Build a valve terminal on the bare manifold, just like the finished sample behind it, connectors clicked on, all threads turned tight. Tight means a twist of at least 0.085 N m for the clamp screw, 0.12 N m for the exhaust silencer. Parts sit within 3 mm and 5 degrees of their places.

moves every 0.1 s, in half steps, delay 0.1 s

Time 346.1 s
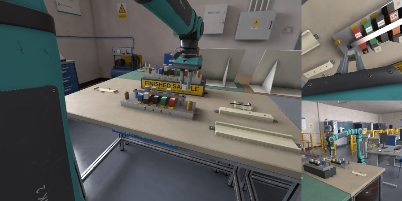C523 R541548404501600499413501550021

R466538557501468502500
R483540528501482502500
R494528507
hold
hold
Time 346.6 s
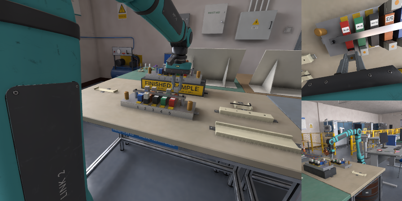C523 R536555412500600499407500536021

hold
R499504498502500499500
R499508498502498499500
R499512498
R499514498
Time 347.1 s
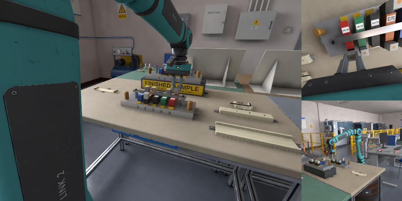C523 R536556412500600500407500536021

R499516498
R497520499
R498522501
R498524501500500500500
hold
hold
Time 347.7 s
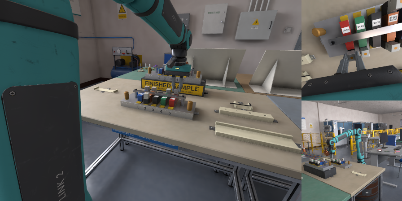C523 R536557412501600501407501536021

R498518501
R498514501
R498510501
hold
R497508499
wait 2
R497502499
R498494501
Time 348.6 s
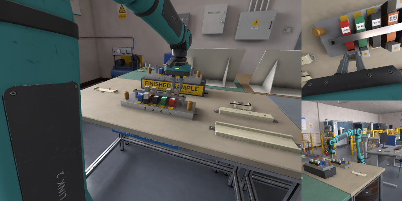C523 R536557412501600500407501536021

R498490501
R497486499501492502500
R497488499500456500500
R499492498500414500500
R499496498500384500500
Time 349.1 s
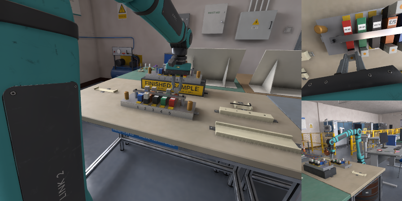C523 R536555412500600500401500513021

R500498498500376500500
R498498498500376500500
R498498500500376500500
R498498499499374502500
R498498499499380502500
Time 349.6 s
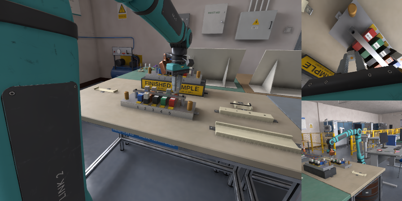C523 R536555412500600500433500426021

R499496499500418500500
R499496498500460500500
hold
hold
hold
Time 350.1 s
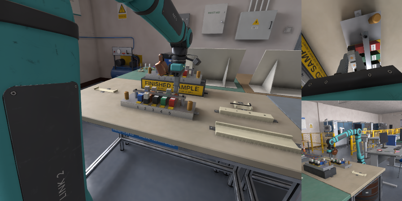C523 R536555412500600500464500407021

R501502497
R502506499502500499500
R502510499
R499512498
R499516498
R497520499
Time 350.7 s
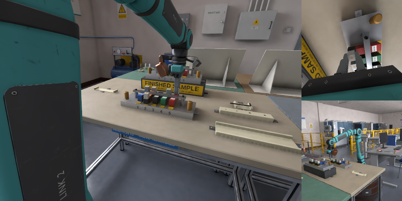C523 R537557412500600501464501407021

R497520499
R497518499
R497514499
hold
R497506499
R497500499
R497498499
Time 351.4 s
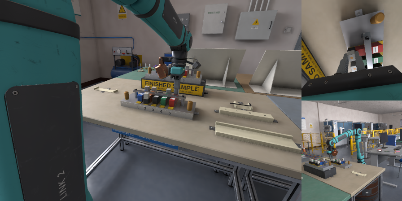C523 R537558412500600501464501407021

R497496499
hold
hold
R497494499500498500510
R497496499500498500507
hold
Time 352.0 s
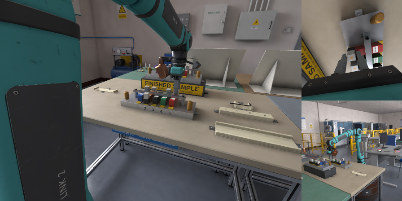C523 R536558412500600500464500407028

R500498500
R500486500
R499464498
R494436496
R486408492
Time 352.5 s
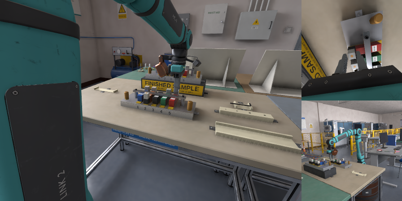C523 R536553412500600500465500407028

R470398483
R449396472
R425414460
R409438451
R404464451500500500540
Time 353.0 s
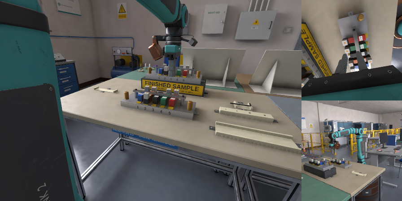C523 R524533406500600501465501406028

R412484454500500500540
R431498464501502502540
R452512475
R473514485
hold
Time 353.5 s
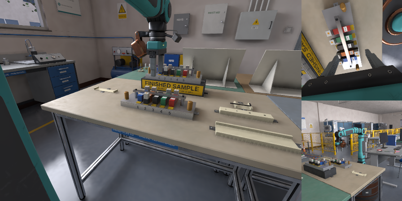C523 R510533399500600501464501407080

hold
hold
hold
hold
hold
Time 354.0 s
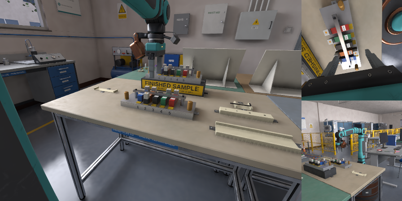C523 R510534398500600501464501407080

hold
hold
hold
hold
hold
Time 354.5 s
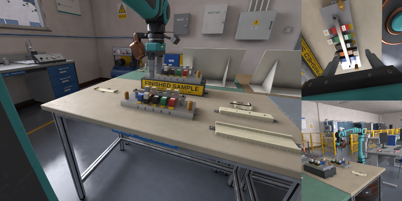C523 R510534398500600501464501407080

done
